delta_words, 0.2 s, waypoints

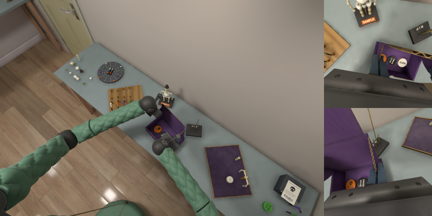R 96 1115 349, 52 72 45, 65 0 -76, 2. L -38 1086 508, 19 96 18, 68 0 -74, 2. Base. Camera 1266, 0 89 45, 100 0 0

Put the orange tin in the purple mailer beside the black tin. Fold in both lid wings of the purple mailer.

R left 9 down 9 near 4 tipaway 5 cw 3 tipright 5 close 2 L left 8 down 8 near 10 tipaway 4 ccw 3 tipright 6 close 2
